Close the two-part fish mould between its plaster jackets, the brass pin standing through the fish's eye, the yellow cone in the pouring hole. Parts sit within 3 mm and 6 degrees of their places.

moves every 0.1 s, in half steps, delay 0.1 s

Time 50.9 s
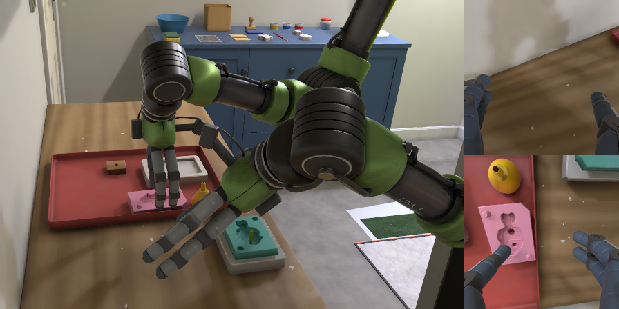C526 R473615450505599489534488407081t500450645i512548646m488549646e550577482 L487591380426567491511525596126t500575645i512426647m488426647e601585392

R502524501
R503536500
R503538500
R502530501
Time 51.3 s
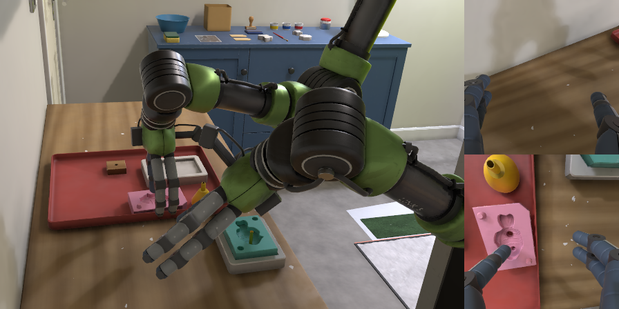C526 R473621450505599489534488407081t500450645i512548646m488549646e550578483 L487591380426567491511525596126t500575645i512426647m488426647e601585392

R499518504
R497508510
R497502518
R495500524
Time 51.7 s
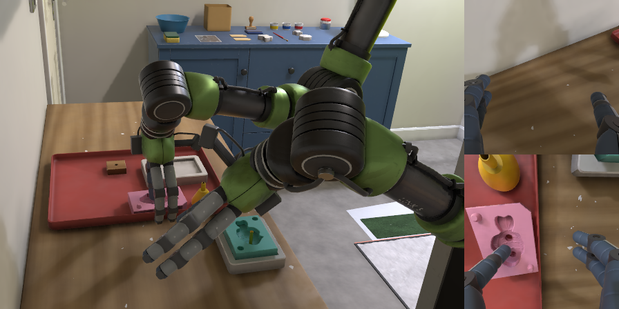C526 R473623451505599489534488407081t500450645i512548646m488549646e551578483 L487591380426567491511525596126t500575645i512426647m488426647e601585392

R492498527
R492498527
R492498527
R492500524
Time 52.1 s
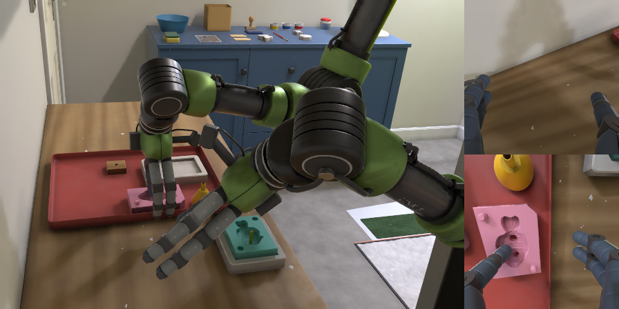C526 R471623456505599488534487407080t500452645i512548646m488549646e551578485 L487591380426567491511525596126t500575645i512426647m488426647e601585392

R494498521
R498494513t500498500
R498488509502500501500
R489482514506500505500t500497500
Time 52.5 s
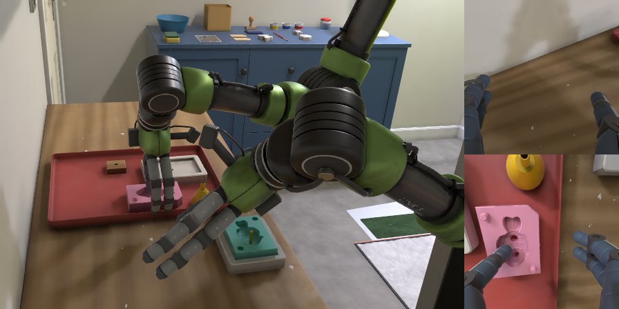C526 R470623458505599489534488407080t500451645i512548646m488549646e551578486 L487591380426567491511525596126t500575645i512426647m488426647e601585392

R480482527512500507500
R472488537517500508500t500499500
R472494537518500506500
R481498526t500501500
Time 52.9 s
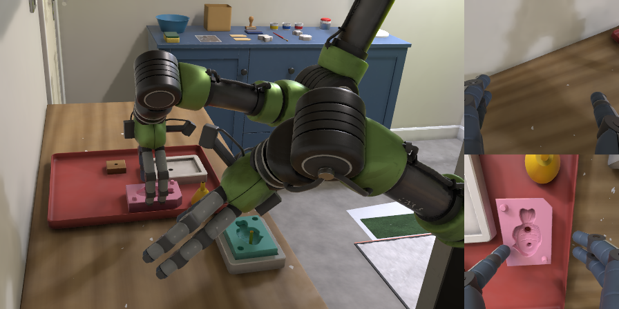C526 R466620464501600497534497406082t500449645i512548646m488549646e549577485 L487591380426567491511525596126t500575645i512426647m488426647e601585392

R492500514
hold
hold
R502498501
hold
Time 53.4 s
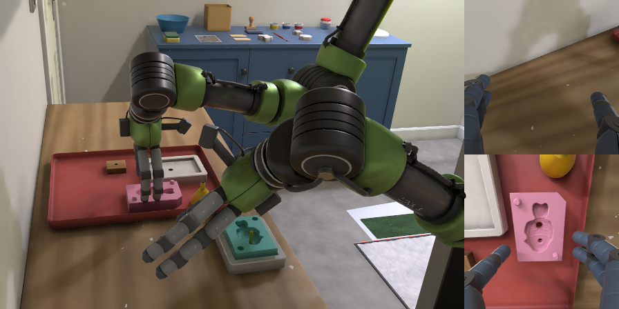C526 R464620465500600500534500406081t500450645i512548646m488549646e548577485 L487591380426567491511525596126t500575645i512426647m488426647e601585392

R500502503502502501500
R500508503502506501500
R500516503500508500500
R499522504500510500500
R499524504500508500500
